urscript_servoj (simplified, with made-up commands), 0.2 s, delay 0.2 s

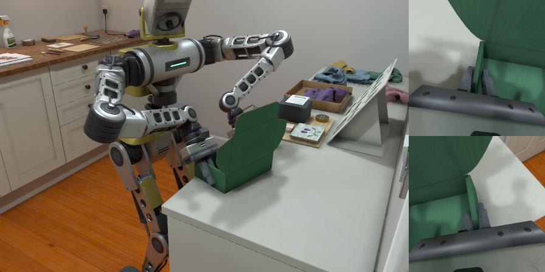R joints 81 43 -109 134 -151 87 -73, 402 -150 23, 63 -8 -77, -12 -99 0, 9. L joints 103 17 -127 123 -139 73 -65, 428 57 30, 65 0 -76, -12 -99 -10, 21. Torso joints 385. Base. Camera 976 -843 597, -60 68 -43, 75 66 1
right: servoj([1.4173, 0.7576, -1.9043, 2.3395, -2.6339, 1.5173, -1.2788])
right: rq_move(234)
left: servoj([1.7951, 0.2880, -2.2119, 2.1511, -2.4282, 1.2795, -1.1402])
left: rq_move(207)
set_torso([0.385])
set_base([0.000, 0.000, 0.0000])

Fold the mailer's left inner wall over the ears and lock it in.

right: servoj([1.4000, 0.7515, -1.9215, 2.3228, -2.6676, 1.5061, -1.2689])
right: rq_move(254)
left: servoj([1.7655, 0.2613, -2.2435, 2.1105, -2.4374, 1.2885, -1.1511])
left: rq_move(215)
set_torso([0.384])
set_base([0.000, 0.000, 0.0005])
